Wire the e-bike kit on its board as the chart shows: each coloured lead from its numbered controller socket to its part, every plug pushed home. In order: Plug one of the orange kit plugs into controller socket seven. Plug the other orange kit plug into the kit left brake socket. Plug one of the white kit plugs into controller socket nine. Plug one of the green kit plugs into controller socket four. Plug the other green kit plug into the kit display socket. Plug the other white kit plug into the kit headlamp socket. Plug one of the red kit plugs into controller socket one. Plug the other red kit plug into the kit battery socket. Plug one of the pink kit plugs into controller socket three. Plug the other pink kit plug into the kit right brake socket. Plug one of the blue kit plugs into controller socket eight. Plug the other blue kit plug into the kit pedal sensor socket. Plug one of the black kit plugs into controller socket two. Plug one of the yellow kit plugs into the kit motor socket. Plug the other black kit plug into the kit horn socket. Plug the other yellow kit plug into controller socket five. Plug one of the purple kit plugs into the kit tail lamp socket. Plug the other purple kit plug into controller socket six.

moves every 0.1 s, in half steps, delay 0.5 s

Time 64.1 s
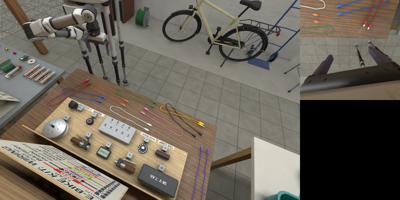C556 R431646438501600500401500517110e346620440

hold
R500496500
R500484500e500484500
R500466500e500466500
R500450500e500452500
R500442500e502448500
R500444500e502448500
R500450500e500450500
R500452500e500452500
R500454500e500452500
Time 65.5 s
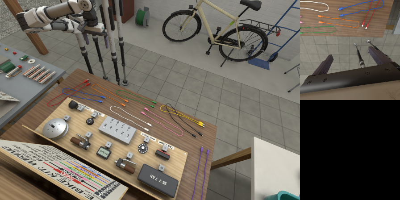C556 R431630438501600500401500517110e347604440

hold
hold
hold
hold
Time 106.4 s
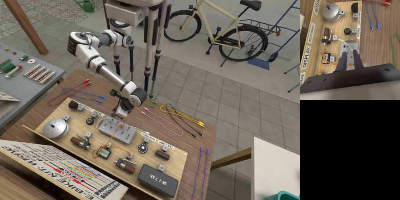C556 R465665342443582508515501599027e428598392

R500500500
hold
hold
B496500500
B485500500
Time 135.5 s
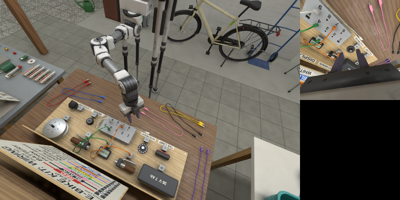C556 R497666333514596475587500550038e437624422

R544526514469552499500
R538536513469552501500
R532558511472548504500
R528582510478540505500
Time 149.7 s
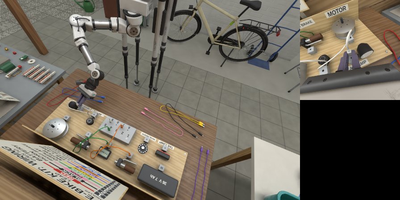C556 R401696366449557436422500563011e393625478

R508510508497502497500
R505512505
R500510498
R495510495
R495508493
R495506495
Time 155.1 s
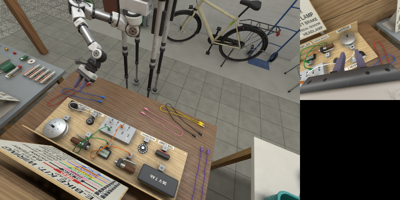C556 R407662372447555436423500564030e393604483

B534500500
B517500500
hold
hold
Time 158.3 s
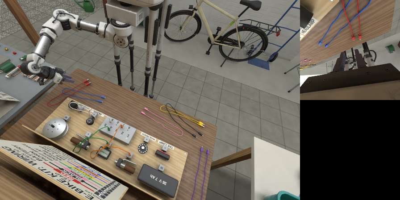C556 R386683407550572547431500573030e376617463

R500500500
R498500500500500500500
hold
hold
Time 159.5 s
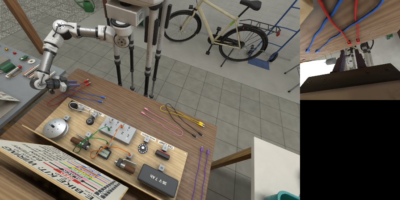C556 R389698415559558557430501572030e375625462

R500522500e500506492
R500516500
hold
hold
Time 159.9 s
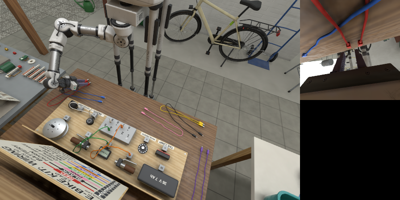C556 R398707423556558560427500568030e375629467

R500504500500498500470
hold
hold
hold
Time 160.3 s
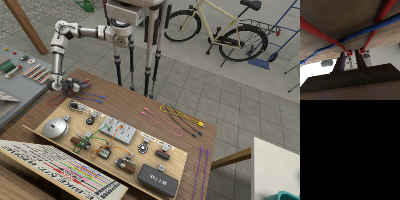C556 R398711424556558560427500568030e375630466

hold
hold
hold
hold
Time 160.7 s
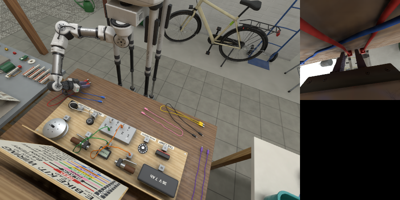C556 R398711424555557560426500568030e375630465

Re500494498
Re501480486
Re503466476
R500492500
R498464500
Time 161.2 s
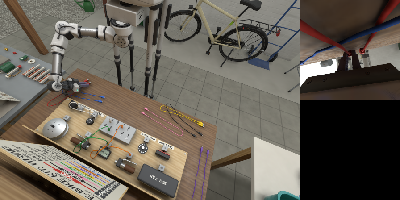C556 R398711424555557560426500567012e375630465

R491426496500504500500
R477388491500508500500
R468370489500520500500
R462370485500538500500e518428541
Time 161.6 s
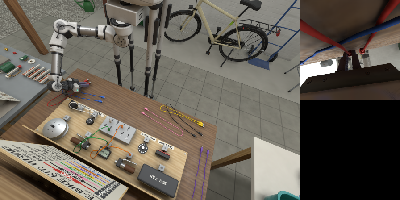C556 R398711424555557560426500567012e375625462

R460378485502556498500e520434548
R461384483500564498500e521444552
R461388481500566498500e518468566
R461390483500568500500e520474568
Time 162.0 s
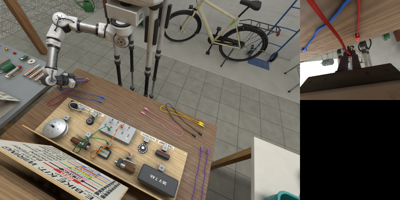C556 R394692422558558557430500572012e377614467

R461390483500568500500e520484574
R465388484500568500500e521494580
R472386486498568498500e522506587
R478384489498568498500e528506588
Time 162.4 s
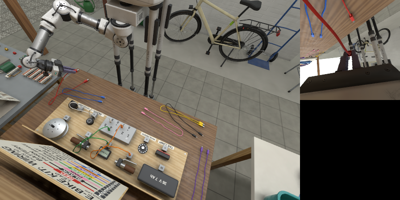C556 R387668419576558529464500593012e381602478

R484382490498568498500e532510587
R490380492498566498500e538508586
R497376495498564498500e536510578
R504366499498554500500e532506560
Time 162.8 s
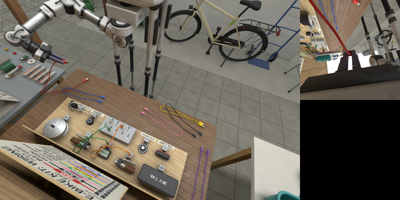C556 R380646416581558493509500600012e386600493

R508358502498540500500e519502533
R510354502500522500500e510480500
R512354503500510498500e496472472
R514354501e484474451
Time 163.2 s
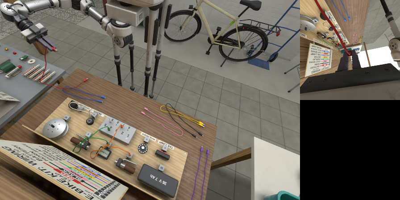C556 R377621415570558458552500585012e393601510

R520356504e473488439
R527356506e469488428
R545366510e471490428
R572390516500498500500e484488451
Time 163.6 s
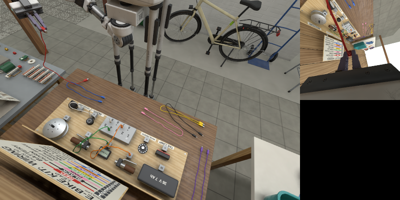C556 R379593416560558445568500574012e396598512

R599428514502498502500e493496478
R619480500507496508500
R622530476510494510500
R608568448515494516500
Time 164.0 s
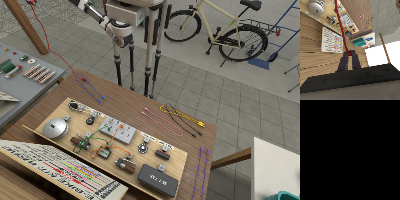C556 R385564418560558445568500573012e391595499

R587586429520492521500e487502468
R574594418525492528500e479496436
R569596413526492530500e475496410
R567596412526492532500e487482411
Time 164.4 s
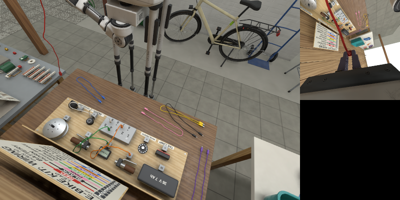C556 R407558418558563448567500574012e390594498

R564596414525490534500e492480398
R564594416525490534500e503472394
R562594415523492534500e508476383
R562594415523492534500e517478377
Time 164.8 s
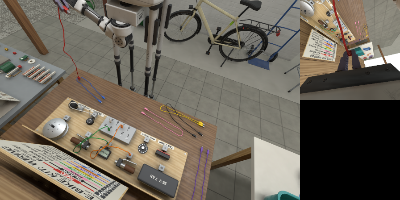C556 R423575402548579462563500578012e387594487

R562594415521492535500e521492359
R562592415521492535500e536492358
R562592415521492535500e545504352
R559592417521492535500e560504358
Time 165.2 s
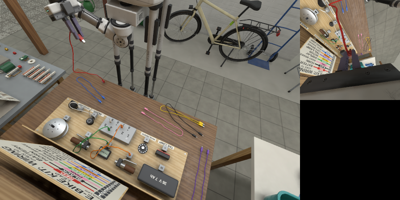C556 R436594385530593480558499581012e387589466

R560592415521490535500e575500365
R559592417519490535500e589498374
R559592417518492537500
R557592416516492536500
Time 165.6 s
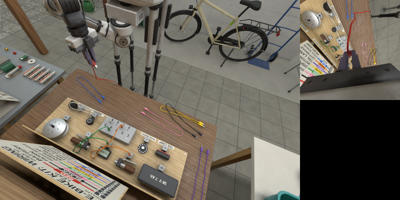C556 R448613368507600496553500585012e393588438

R558592415516492536500
R558592415516490536500e632538396
R549580427515492532500
R528546459508496520500
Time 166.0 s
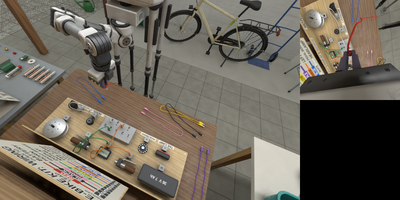C556 R461632352482598510548499588012e410589411

hold
hold
hold
hold
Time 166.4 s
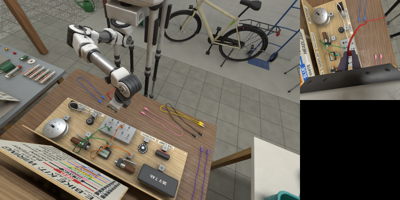C556 R472650336458589520543499590012e434596390

R521540468504498509500
R540580439509496516500
R553616428509496516500e622572449
R545624436502496509500
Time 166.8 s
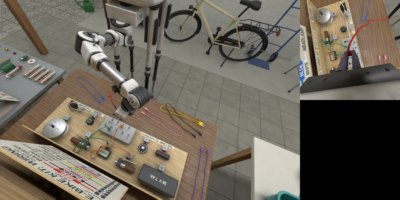C556 R473651334455587521542500591012e437597388

R530622456
R518618473
R507600485
R503574495
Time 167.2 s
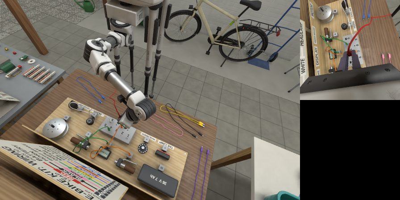C556 R480665325449582524541499591012e452607381

R500538498
R500514500
R500502500
hold
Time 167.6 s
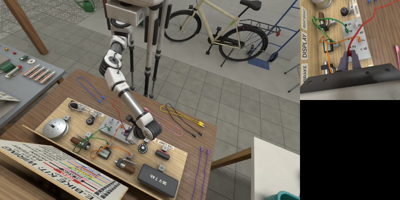C556 R484688319447582523540500591012e462621377

hold
hold
hold
R500500502
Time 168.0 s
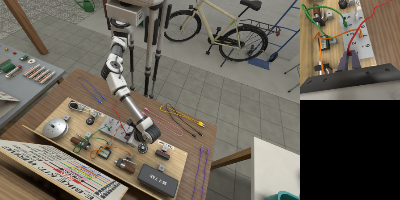C556 R484693318448582523540500592012e463624376

hold
hold
hold
hold
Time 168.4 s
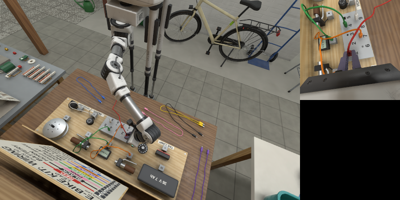C556 R484693318448582523540500591012e463624376

R500506500507502487500
R498514498511502476500
R497516497510502475500
R498514500505500485500
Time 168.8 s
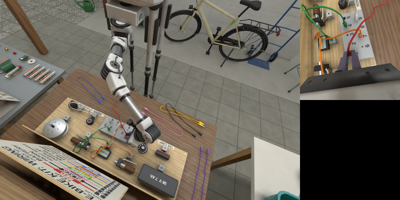C556 R484693319448582523540500591012e462624376

R498510500
R496508499
R494504499499500504500
R492502500496500507500
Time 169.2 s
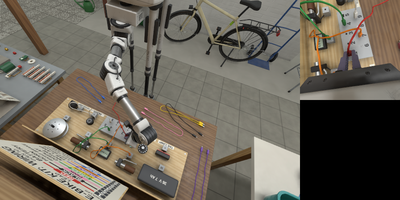C556 R484695318458586528541490591012e460626376

R496502501495500513500
R500506502494500519500
R502510502494500519500
R503514503495500515500
